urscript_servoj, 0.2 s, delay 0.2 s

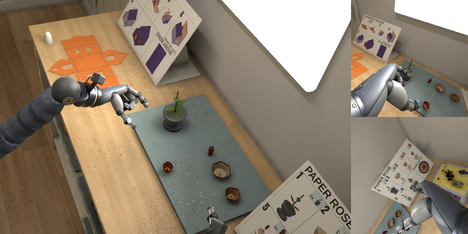R joints 49 43 -35 135 30 -103 151, 537 -181 288, 71 56 -42, 38 -81 -44, 96, tips 15 -12 123, 21 106 124, 4 106 125, -13 107 122, -28 104 102. L joints 13 30 4 122 31 -73 72, 567 269 185, 47 -62 -63, -79 -61 1, 49, tips 15 -3 124, 15 -91 125, 6 -43 74, -10 -40 66, -21 -39 60. Torso joints 674. Base. Camera 176 -399 1034, 42 53 -74, 85 -52 10
servoj([0.8485, 0.7514, -0.6135, 2.3586, 0.5222, -1.7990, 2.6340]) # right
rq_move(0) # right
set_thumb([0.015, -0.012, 0.123]) # right
set_index([0.021, 0.106, 0.124]) # right
set_middle([0.004, 0.106, 0.125]) # right
set_ring([-0.013, 0.107, 0.122]) # right
set_little([-0.028, 0.104, 0.102]) # right
servoj([0.2278, 0.5282, 0.0643, 2.1379, 0.5468, -1.2759, 1.2495]) # left
rq_move(125) # left
set_thumb([0.015, -0.003, 0.124]) # left
set_index([0.015, -0.091, 0.125]) # left
set_middle([0.006, -0.043, 0.074]) # left
set_ring([-0.010, -0.040, 0.066]) # left
set_little([-0.021, -0.039, 0.060]) # left
set_torso([0.674])
set_base([0.000, 0.000, 0.0000])

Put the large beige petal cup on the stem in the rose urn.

servoj([0.8476, 0.7522, -0.6126, 2.3592, 0.5230, -1.7975, 2.6337]) # right
servoj([0.3918, 0.3657, -0.1724, 1.9168, 0.2925, -1.2292, 1.2807]) # left
rq_move(123) # left
set_index([0.015, -0.091, 0.126]) # left
